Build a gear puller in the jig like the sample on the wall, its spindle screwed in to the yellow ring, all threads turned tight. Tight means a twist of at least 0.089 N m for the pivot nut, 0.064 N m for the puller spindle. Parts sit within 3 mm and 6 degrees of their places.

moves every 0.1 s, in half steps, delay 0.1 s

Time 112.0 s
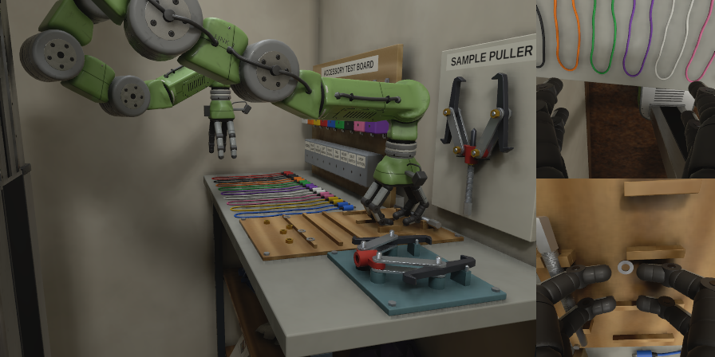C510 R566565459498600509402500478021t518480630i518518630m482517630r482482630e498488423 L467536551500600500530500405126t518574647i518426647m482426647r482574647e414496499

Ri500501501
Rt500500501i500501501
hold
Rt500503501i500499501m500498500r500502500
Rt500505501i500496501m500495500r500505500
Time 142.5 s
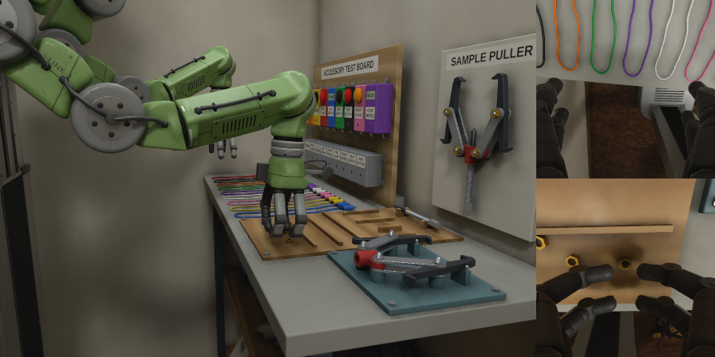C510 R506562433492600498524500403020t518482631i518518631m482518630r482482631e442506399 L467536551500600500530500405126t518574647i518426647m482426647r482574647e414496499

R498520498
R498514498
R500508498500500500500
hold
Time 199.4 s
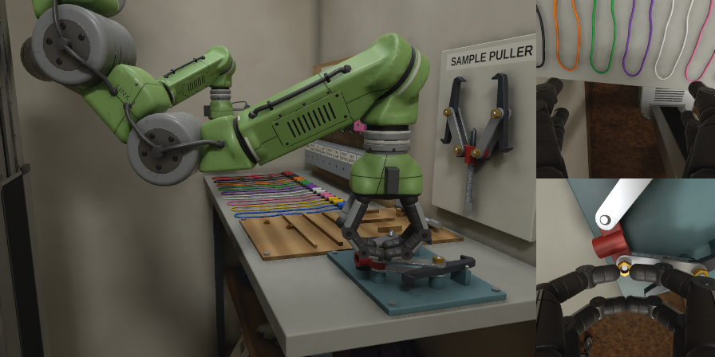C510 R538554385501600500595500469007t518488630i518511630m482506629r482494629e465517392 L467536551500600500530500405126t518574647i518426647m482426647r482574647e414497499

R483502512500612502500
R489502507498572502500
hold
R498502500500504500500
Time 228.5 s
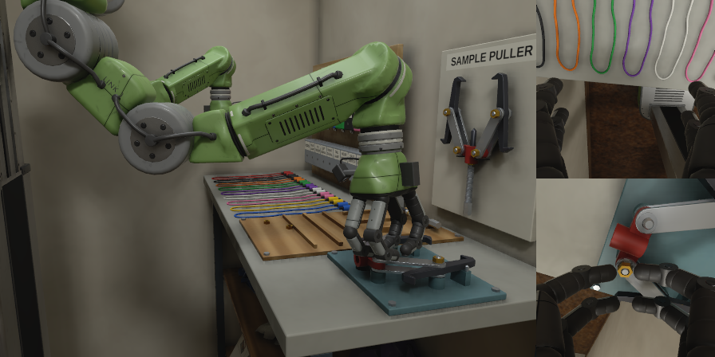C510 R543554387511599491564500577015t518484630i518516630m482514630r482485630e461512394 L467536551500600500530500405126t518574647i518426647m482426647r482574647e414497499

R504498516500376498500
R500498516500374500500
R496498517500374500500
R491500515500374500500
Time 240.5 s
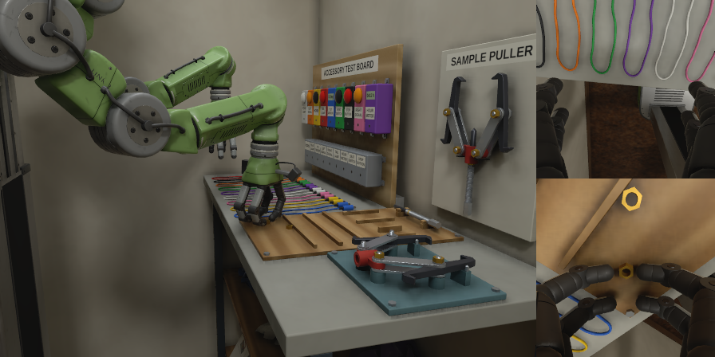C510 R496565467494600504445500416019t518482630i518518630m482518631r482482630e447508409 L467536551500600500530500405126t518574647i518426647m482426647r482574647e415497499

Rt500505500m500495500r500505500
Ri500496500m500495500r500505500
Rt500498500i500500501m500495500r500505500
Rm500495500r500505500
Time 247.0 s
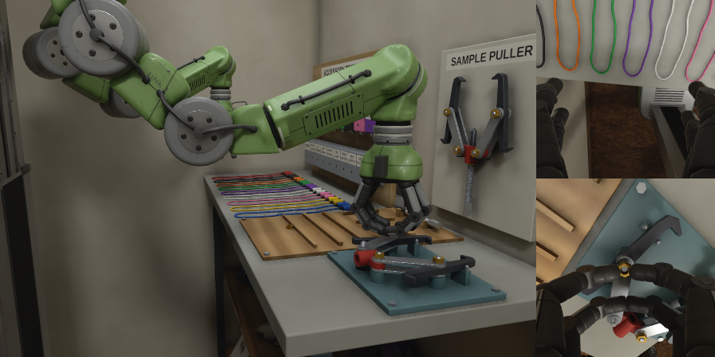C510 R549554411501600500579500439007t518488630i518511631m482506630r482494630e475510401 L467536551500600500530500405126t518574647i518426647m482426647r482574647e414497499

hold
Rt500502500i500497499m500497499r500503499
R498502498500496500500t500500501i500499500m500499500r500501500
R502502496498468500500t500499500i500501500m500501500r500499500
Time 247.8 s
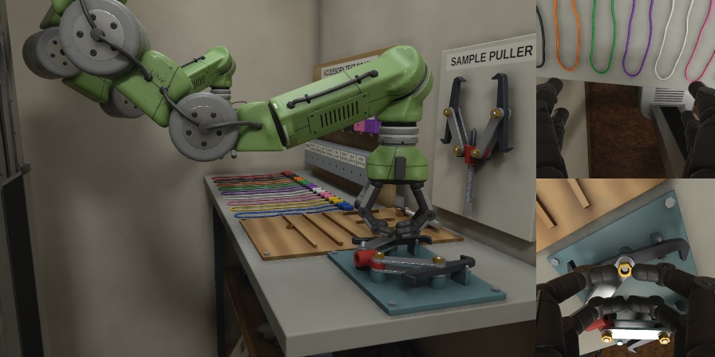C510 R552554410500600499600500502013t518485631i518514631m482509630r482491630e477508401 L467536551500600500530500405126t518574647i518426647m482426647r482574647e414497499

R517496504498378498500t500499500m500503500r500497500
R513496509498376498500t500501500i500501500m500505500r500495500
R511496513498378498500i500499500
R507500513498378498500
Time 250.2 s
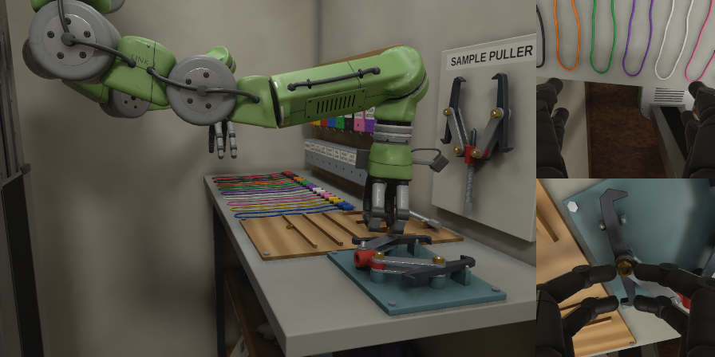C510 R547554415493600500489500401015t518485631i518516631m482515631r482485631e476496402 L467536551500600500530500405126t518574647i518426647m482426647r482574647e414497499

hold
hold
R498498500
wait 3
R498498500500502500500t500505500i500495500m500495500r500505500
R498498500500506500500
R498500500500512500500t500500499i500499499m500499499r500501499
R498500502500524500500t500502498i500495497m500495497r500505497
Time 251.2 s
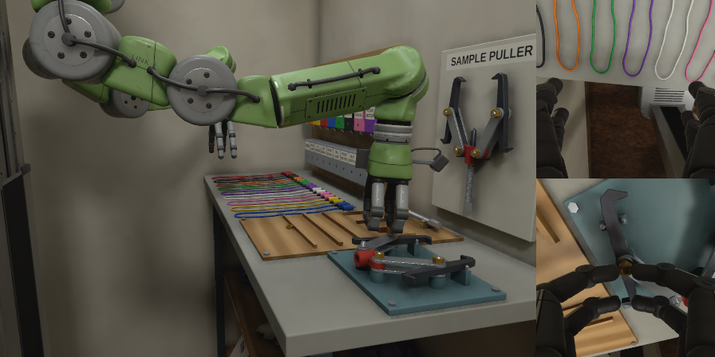C510 R547554415493600501486500401008t518488631i518513631m482512631r482489631e476496402 L467536551500600500530500405126t518574647i518426647m482426647r482574647e414497499

R501500508500560500500
R505498512500598500500
R507500513500616500500t500504499i500494498m500497499r500503499
R511500511500620500500t500505498i500493497m500497499r500503499
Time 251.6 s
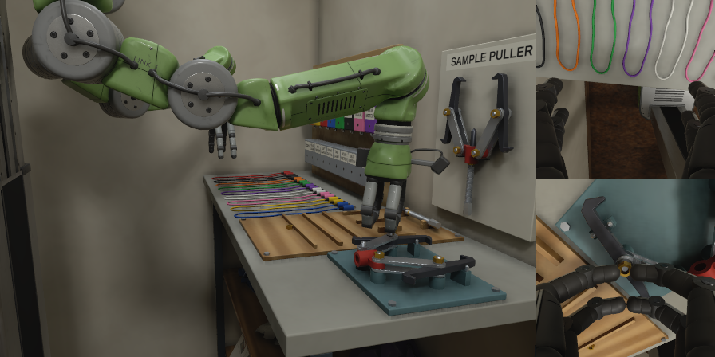C510 R548554417494600504440499420008t518488630i518512630m482508628r482492628e476499402 L467536551500600500530500405126t518574647i518426647m482426647r482574647e414497499

R513500509500622500500i500492497m500496499r500504499
R515500505500622500500t500506497i500491495m500496498r500504498
R514500501500620500500t500507497i500489495m500495498r500505498
R516500498500620500500
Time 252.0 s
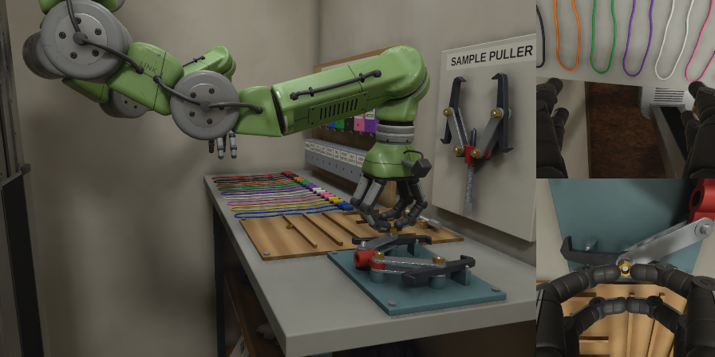C510 R552554419499600507400500493008t518488630i518512630m482506628r482494628e477502402 L467536551500600500530500405126t518574647i518426647m482426647r482574647e414497499

R516500494500622500500i500491496m500497499r500503499
R513502491500622500500t500505497i500493496m500499499r500501499
R509502487500620500500t500504498i500494497m500500499r500500499
R507502485500620500500t500503499i500495498m500501501r500499501
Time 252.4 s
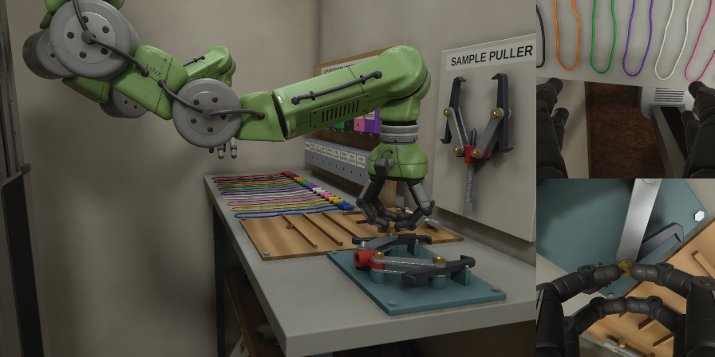C510 R555554418504600505429500571007t518489630i518512631m482507629r482494628e477505402 L467536551500600500530500405126t518574647i518426647m482426647r482574647e414497499

R504502483500622500500t500502499i500496498m500501501r500499501
R500502482500622500500
R496502482500622500500r500499500
R494502482500620500500
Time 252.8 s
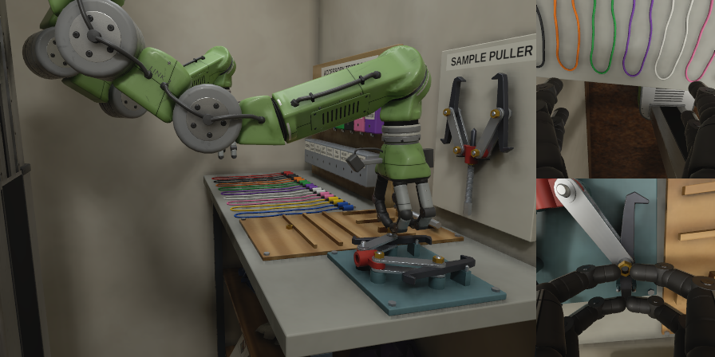C510 R556554414507600500507500600008t518488630i518512631m482508629r482492629e477506402 L467536551500600500530500405126t518574647i518426647m482426647r482574647e414497499

R490500483498620500500t500503499
R486500485498622500500i500495498m500499500r500501500
R485502489500622500500m500499499r500502499
R481502492500622500500
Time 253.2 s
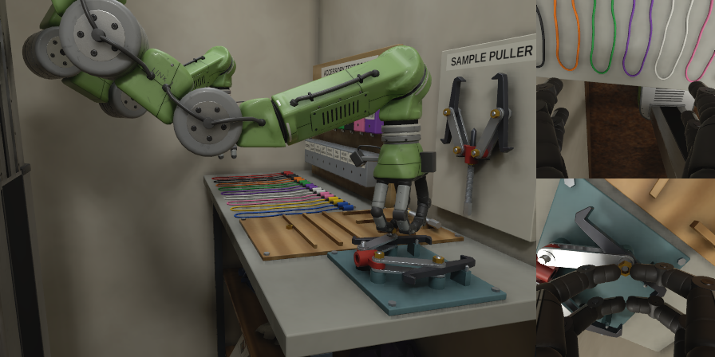C510 R555554411504600494580500560008t518488631i518512631m482507629r482492629e477507402 L467536551500600500530500405126t518574647i518426647m482426647r482574647e414497499

R480502496500620500500
R480502498500620500500
R480502502500620500500
R482500506498614500500
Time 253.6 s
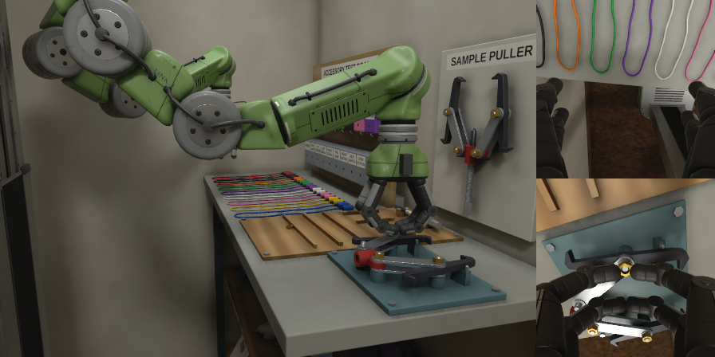C510 R551554410499600494598500478007t518488631i518512631m482507629r482493629e477509402 L467536551500600500530500405126t518574647i518426647m482426647r482574647e414497499

R488500505498574502500r500500501
R494502503500530502500
hold
Ri500496498m500500501e496492498
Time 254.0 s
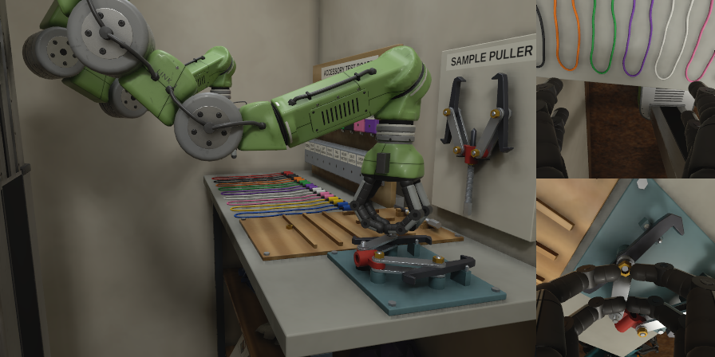C510 R549554411496600495579500439007t518488631i518512631m482507629r482492630e478509402 L467536551500600500530500405126t518574647i518426647m482426647r482574647e414497499

hold
Rm500501500r500500499
Rt500502499m500501500
Ri500497499r500499500
R498500498500496500500t500501500i500499500m500499500r500500501
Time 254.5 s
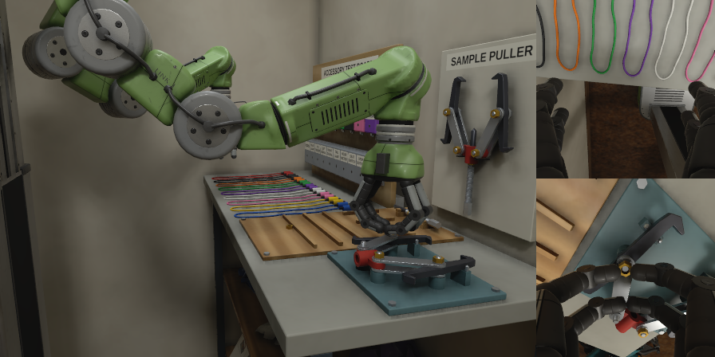C510 R549554411496600495579500439008t518488630i518512630m482508629r482492629e478508402 L467536551500600500530500405126t518574647i518426647m482426647r482574647e414497499

R500500498500488500500t500499500i500501500m500500501r500500501
R506500495500448500500t500498500m500501500r500499500
R512500495500404500500t500497500i500503500m500502500r500498500
R516500494500380500500t500497500i500503500m500503500r500497500
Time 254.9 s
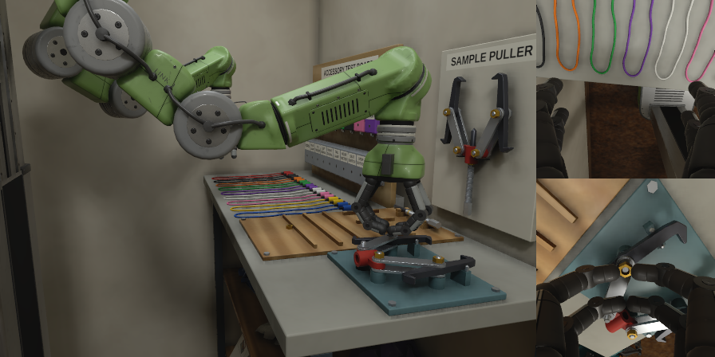C510 R551554411498600494595500469011t518487630i518514630m482509630r482491630e477508402 L467536551500600500530500405126t518574647i518426647m482426647r482574647e414497499

R516500498500376500500i500503500m500505500r500495500
R514498503500376498500i500501500m500505500r500495500
R513498507500376498500
R513496509500376500500m500502501r500498501
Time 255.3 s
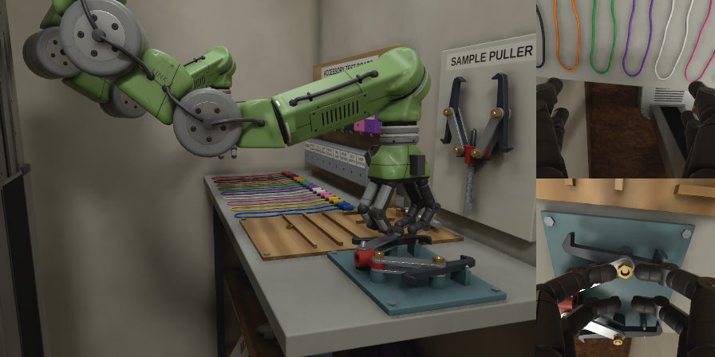C510 R554554411504600494584500554015t518485630i518516631m482514630r482486630e477507402 L467536551500600500530500405126t518574647i518426647m482426647r482574647e414497499

R511498511500378500500
R508498515500378500500
R504500516502376500500
R500498516502376500500
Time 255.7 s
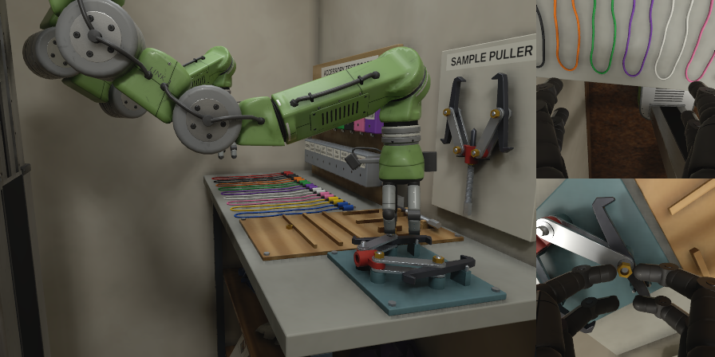C510 R556554414507600499512500599015t518484630i518516631m482515631r482485631e477506402 L467536551500600500530500405126t518574647i518426647m482426647r482574647e414497499

R496498517500376500500
R490498517500378500500
R487498515500378500500
R485498512502376500500
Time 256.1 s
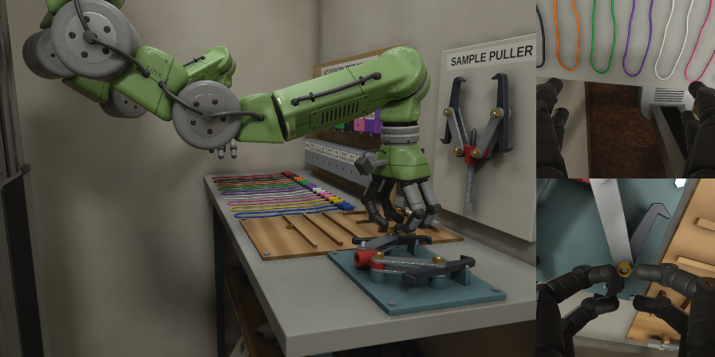C510 R555554418504600505432500573015t518484630i518516631m482515631r482485631e477504402 L467536551500600500530500405126t518574647i518426647m482426647r482574647e414497499

R483500508502376500500
R482500504500376498500
R480498500500376498500
R480498498500376500500
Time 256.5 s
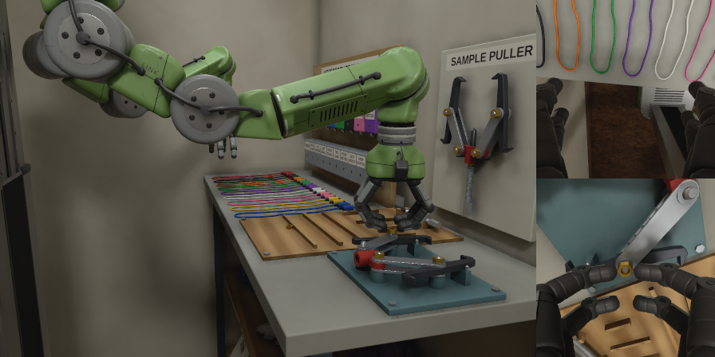C510 R552554419500600507400500494015t518484630i518516631m482515631r482485631e476502402 L467536551500600500530500405126t518574647i518426647m482426647r482574647e414497499

R481498494500376500500
R483500490500376500500
R487498487500376500500
R488498483500378500500
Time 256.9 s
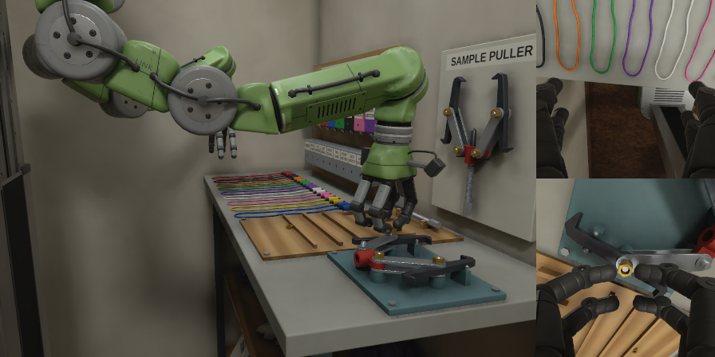C510 R548554417494600504441500419015t518484630i518516631m482515631r482485631e476499402 L467536551500600500530500405126t518574647i518426647m482426647r482574647e414497499

R492498483500386500500
R495500488500424500500
hold
hold
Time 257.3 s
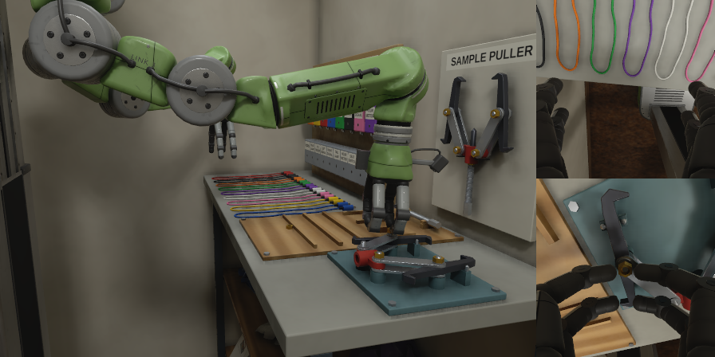C510 R547554415493600500493500400015t518484630i518516631m482515631r482485631e476496402 L467536551500600500530500405126t518574647i518426647m482426647r482574647e414497499

R498498500500500500500
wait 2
R498498498500502500500t500503500i500497500m500497500r500503500
R498498500500506500500t500505500i500495500m500495500r500504500
R500498500500514500500i500495500m500496500r500504500
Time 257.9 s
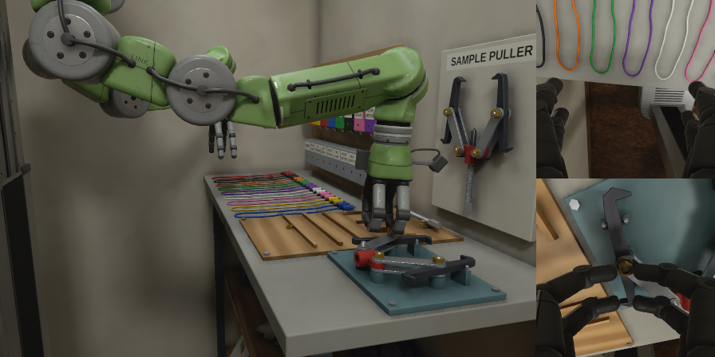C510 R547554415493600500491500400010t518487630i518514631m482512631r482487631e476496402 L467536551500600500530500405126t518574647i518426647m482426647r482574647e414497499

R500498502500526500500t500503498i500495497m500495497r500506497
R501500508500560500500
R503502512500598500500t500503498i500494497m500496498r500504498
R507500513500618500500t500504499m500497499r500503499
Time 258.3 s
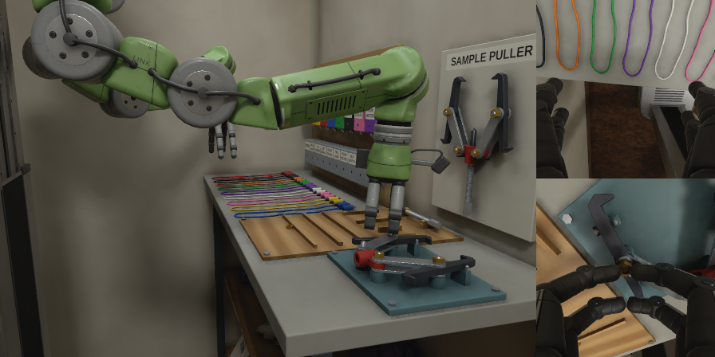C510 R548554417494600503452500412008t518488630i518512630m482508628r482493628e476498402 L467536551500600500530500405126t518574647i518426647m482426647r482574647e414497499

R509500511500622500500i500493497m500497499r500503499
R513500509500622500500t500506497i500491496m500496498r500504498
R515500507500622500500i500490495m500495498r500505498
R516500502500622500500t500506497
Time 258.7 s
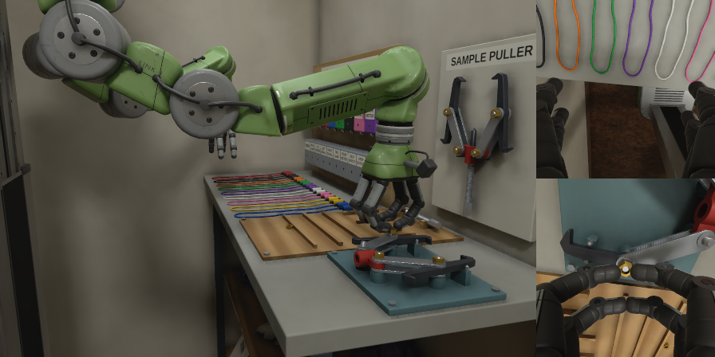C510 R551554419498600506402500479007t518489630i518512631m482506628r482494628e477502402 L467536551500600500530500405126t518574647i518426647m482426647r482574647e414497499

R516500498500622500500t500505498i500492496m500497499r500503499
R513500493500622500500t500504498i500493496m500498499r500502499
R513500491500622500500t500503499i500494498m500499500r500501500
R511500487500622500500i500496498m500501500r500499500
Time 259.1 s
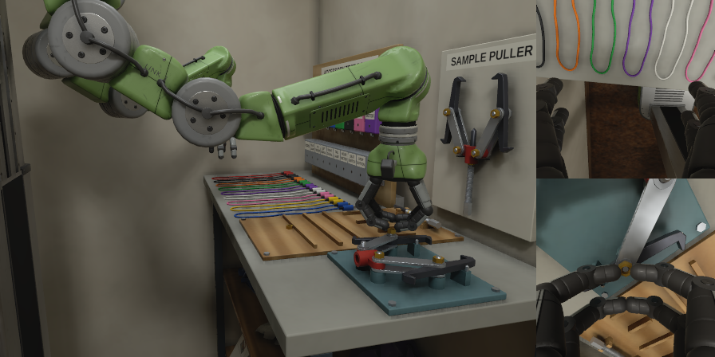C510 R555554418504600505421500561007t518489630i518512631m482507629r482494629e477504402 L467536551500600500530500405126t518574647i518426647m482426647r482574647e414497499

R509500485500624500500t500502499
R504502483500624500500i500497499m500501501r500499501
R500502482500622498500m500501501
R496500482500622500500
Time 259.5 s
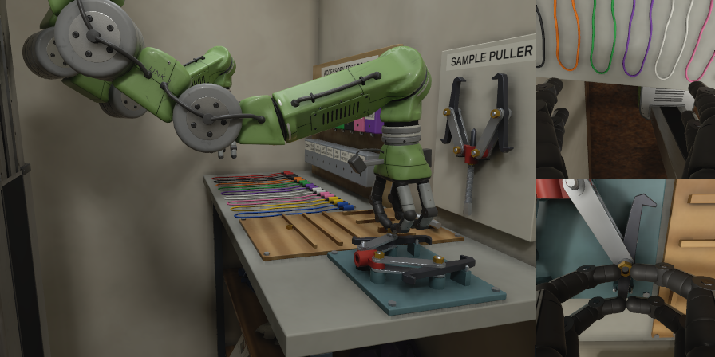C510 R556554415507600501496500600008t518488630i518512631m482508629r482492630e477506402 L467536551500600500530500405126t518574647i518426647m482426647r482574647e414497499

R494502482500622500500i500497498r500500499
R490502485500622500500
R486500485500622500500
R485500489500624500500t500503499i500495498m500498499r500501499
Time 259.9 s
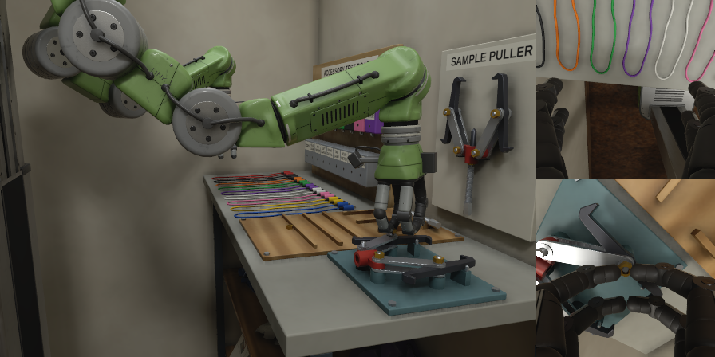C510 R555554411505600495574499568008t518488630i518512630m482508630r482492629e477507402 L467536551500600500530500405126t518574647i518426647m482426647r482574647e414497499

R483500492498622500500i500494497m500497498r500502499
R482500496498622500500
R480500500500622500500m500498499
R480500504500622500500
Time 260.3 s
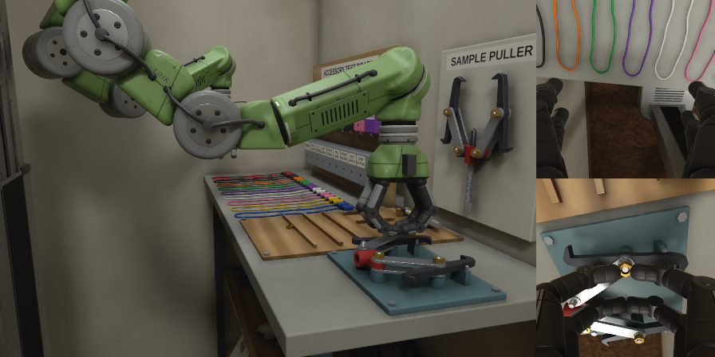C510 R551554410499600493599500487008t518488630i518512630m482507629r482493628e477508402 L467536551500600500530500405126t518574647i518426647m482426647r482574647e414497499

R482500506500614500500i500495498m500499500
R488500503500574500500r500501500
R494500501500530500500
Rm500500499
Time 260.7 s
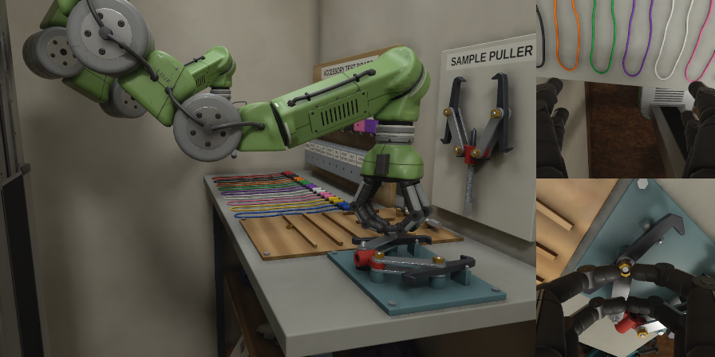C510 R549554411496600495578500438008t518489630i518512631m482507629r482493629e477509402 L467536551500600500530500405126t518574647i518426647m482426647r482574647e414497499

Ri500496498m500500499r500500501
Rt500502499i500497499m500501500r500500501
R498500498500498500500t500501500i500499500m500500501r500500499
R500500498500488500500t500499500i500501500r500500499
R506500495500448500500t500498500m500501500r500499499
R512500495500404500500t500497500i500503500m500502500r500498500
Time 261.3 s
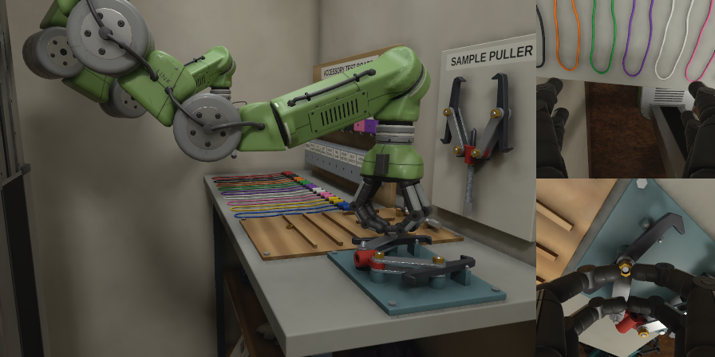C510 R549554411496600494582500443008t518488630i518513631m482508630r482493629e477509402 L467536551500600500530500405126t518574647i518426647m482426647r482574647e414497499

R516500494500382500500t500497500i500503500m500503500r500497500
R516498498500378500500i500503500m500503500r500497500
R516498502500376500500i500501500m500504500r500495501
R515498507500376498500m500504500
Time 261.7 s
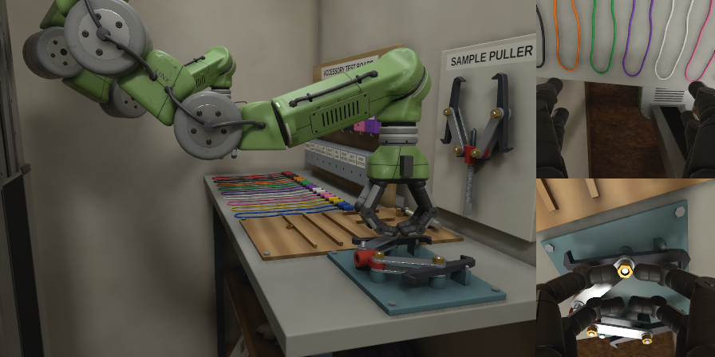C510 R553554410501600493598500522015t518485630i518516631m482511629r482490629e478508402 L467536551500600500530500405126t518574647i518426647m482426647r482574647e414497499

R511500509500376500500i500499500m500503501r500496501
R509498511500376500500m500502501r500498501
R507498513502376500500
R506498516502376500500r500499501
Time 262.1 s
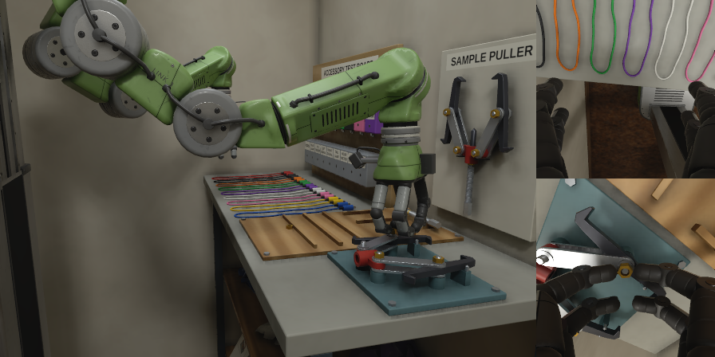C510 R556554413506600497545500589014t518485630i518515631m482514630r482486630e477507402 L467536551500600500530500405126t518574647i518426647m482426647r482574647e414497499

R500498516500376500500
R496498517500376498500
R492498517500378500500
R489498515500378500500
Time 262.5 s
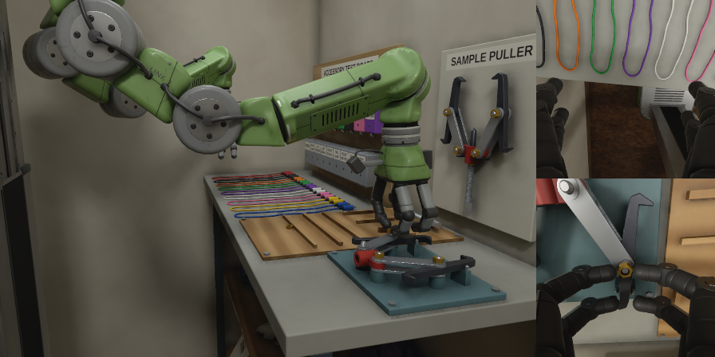C510 R556554417506600503460500592014t518485630i518515631m482515630r482485631e477506402 L467536551500600500530500405126t518574647i518426647m482426647r482574647e414497499

R485498512500376500500
R483500508502376500500
R480498506502376500500
R480500502500376500500
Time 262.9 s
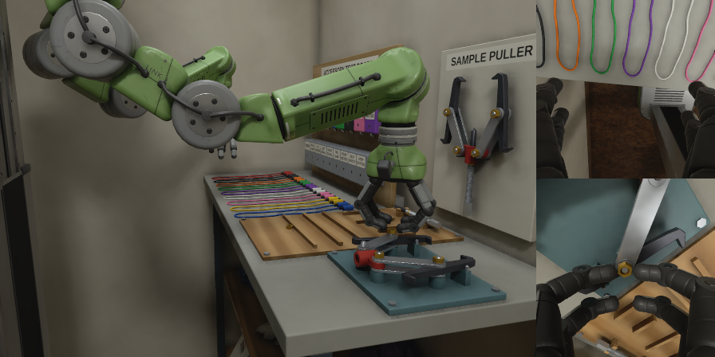C510 R553554419502600507404500528014t518485630i518515631m482515630r482485631e477504402 L467536551500600500530500405126t518574647i518426647m482426647r482574647e414497499

R482498498500376500500
R481498494500376500500
R483498490502376500500
R485500485500376500500
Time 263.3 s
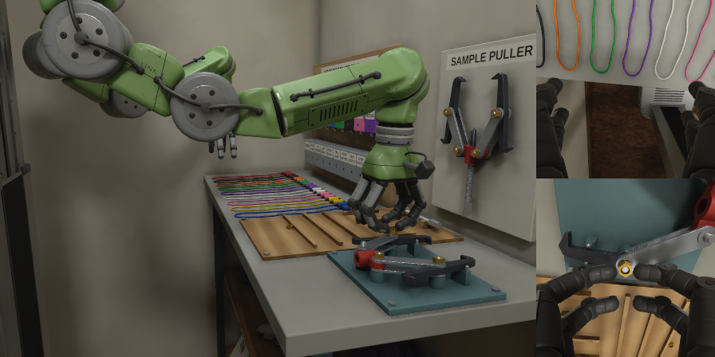C510 R549554419496600506417500444014t518485630i518515631m482515630r482485631e476501402 L467536551500600500530500405126t518574647i518426647m482426647r482574647e414497499

R488498483500376500500
R492498485500384500500
R495498488500424500500
hold
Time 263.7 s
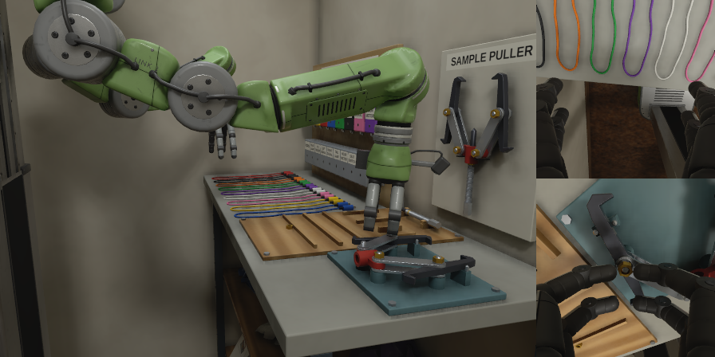C510 R548554415493600501486500401014t518485630i518515631m482515630r482485631e476498402 L467536551500600500530500405126t518574647i518426647m482426647r482574647e414497499

hold
R498500500500500500500
Rt500503500i500497500m500498500r500503500
R498500500500502500500t500502500i500497499m500497499r500503499
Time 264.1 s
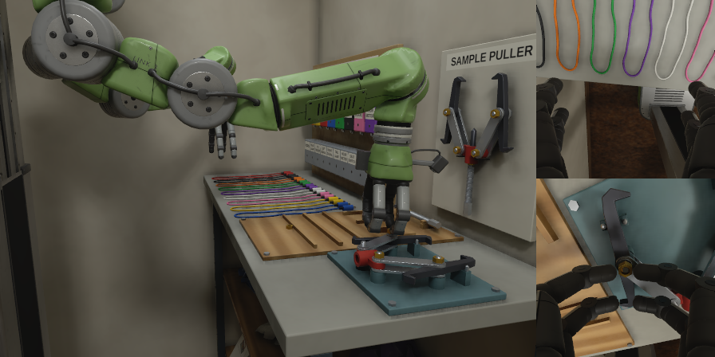C510 R547554415493600500492499400013t518485630i518515631m482514630r482485631e476497402 L467536551500600500530500405126t518574647i518426647m482426647r482574647e414497499

R498498500500506500500t500508496i500488494m500488494r500512494
R498498500500512500500t500503500i500500501m500497500r500503500
R498498502502526500500t500501499i500496498m500498499r500503499
R501500508500562500500t500502499i500495497
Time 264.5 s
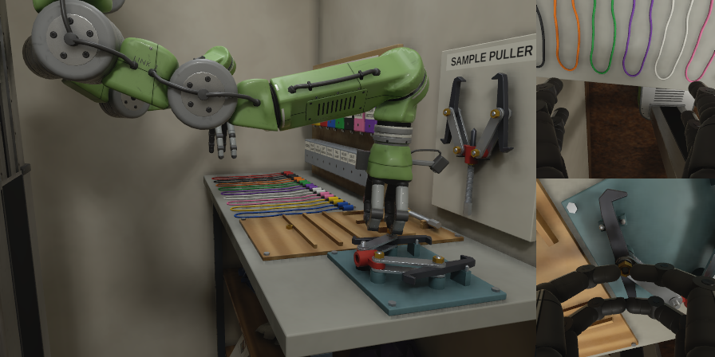C510 R547554416493600501482500402008t518488630i518512630m482508629r482492629e476498402 L467536551500600500530500405126t518574647i518426647m482426647r482574647e414497499

R505500512500598500500t500503498i500494497m500498499r500502499
R509500513500616500500t500504499i500493498r500503499
R511500511500622500500i500492497m500497499r500503499
R513500509500622500500t500505498i500491496m500496499r500504499
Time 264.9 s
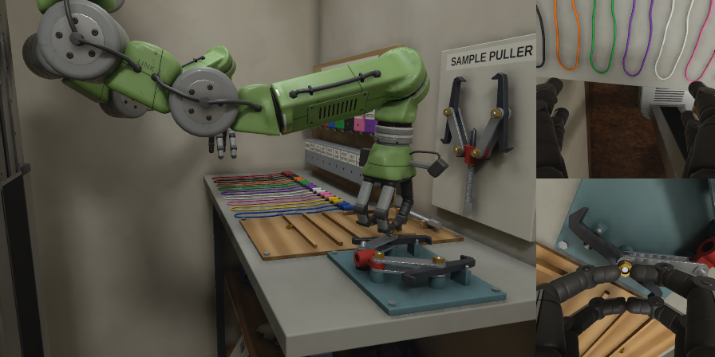C510 R549554418496600506419500441007t518488630i518512630m482507628r482494628e477501402 L467536551500600500530500405126t518574647i518426647m482426647r482574647e414497499

R515500507500622500500t500506497i500490495r500504498
R516500502500622500500m500495498r500504498
R516500498500622500500t500505497i500491495m500497498r500503498
R513502493500624500500t500504498i500493496m500499499r500501499
